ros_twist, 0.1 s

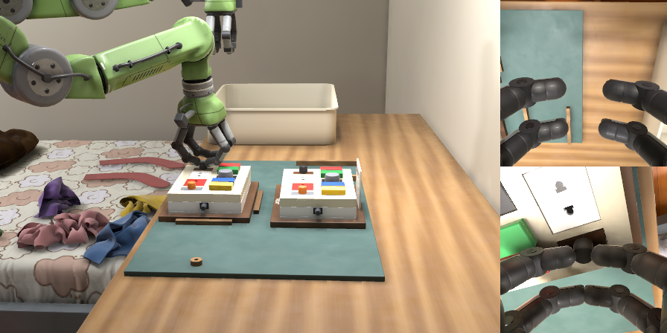R 457 148 67, 6 16 -98, -94 34 0, 11, tips 18 -13 130, 18 14 130, -18 6 130, -18 -5 130. L 473 385 259, 0 0 -100, 6 100 0, 26, tips 18 21 131, 18 -21 131, -18 -20 130, -18 21 131. Base. Camera 610 -1187 430, -5 96 -27, 100 4 -2

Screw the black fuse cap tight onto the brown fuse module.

right_twist: {linear: {x: 0.025, y: -0.022, z: -0.003}, angular: {x: -0.02, y: 0.02, z: -1.71}}
right_gripper: {position: 0.000}
right_thumb: {thumb_x: 0.000, thumb_y: 0.000, thumb_z: 0.000}
right_index: {index_x: 0.000, index_y: 0.000, index_z: 0.000}
right_middle: {middle_x: 0.000, middle_y: 0.000, middle_z: 0.000}
right_ring: {ring_x: 0.000, ring_y: 0.000, ring_z: 0.000}
left_twist: {linear: {x: 0.000, y: 0.000, z: 0.000}, angular: {x: 0.00, y: 0.00, z: 0.00}}
left_gripper: {position: 0.027}
left_thumb: {thumb_x: 0.000, thumb_y: 0.000, thumb_z: 0.000}
left_index: {index_x: 0.000, index_y: 0.000, index_z: 0.000}
left_middle: {middle_x: 0.000, middle_y: 0.000, middle_z: 0.000}
left_ring: {ring_x: 0.000, ring_y: 0.000, ring_z: 0.000}
cmd_vel: {linear: {x: 0.000, y: 0.000}, angular: {z: 0.00}}
